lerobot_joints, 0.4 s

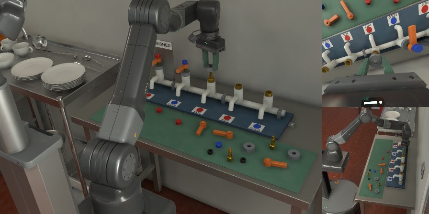R joints -11 55 44 0 81 -156, 733 59 160, -1 -1 -100, 24 97 -1, 38. Torso joints 452. Base. Camera -482 -611 894, 66 51 -55, 56 -82 -9
{"j1.pos": -10.6, "j2.pos": 55.4, "j3.pos": 44.1, "j4.pos": -0.2, "j5.pos": 80.9, "j6.pos": -155.7, "grip.pos": 34, "t1.pos": 451.7, "forward.pos": 0.0, "left.pos": 0.0, "turn_left.pos": 0.0}

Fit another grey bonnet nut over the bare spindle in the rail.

{"j1.pos": -10.7, "j2.pos": 56.4, "j3.pos": 46.2, "j4.pos": 0.0, "j5.pos": 77.6, "j6.pos": -155.6, "grip.pos": 27, "t1.pos": 451.8, "forward.pos": -0.1, "left.pos": 0.0, "turn_left.pos": 0.0}
